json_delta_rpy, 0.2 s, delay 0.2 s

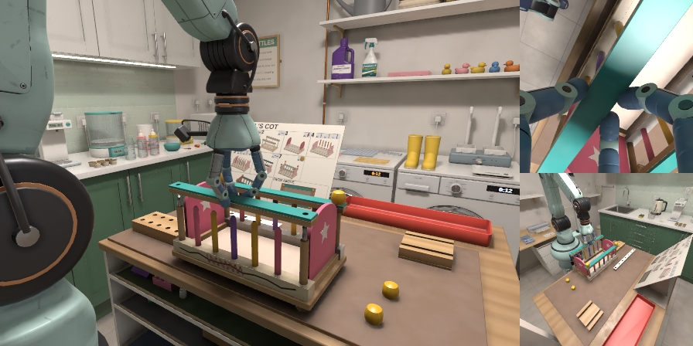R 320 -2 181, 0 0 -100, 100 -1 0, 25, tips 0 -26 146, 13 12 143, -14 11 144. Base. Camera -90 -329 354, 81 54 -24, 55 -84 -1

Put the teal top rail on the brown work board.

{"arm": {"position": {"x": 3.5, "y": -0.4, "z": 5.4}, "grip": 0.07}}
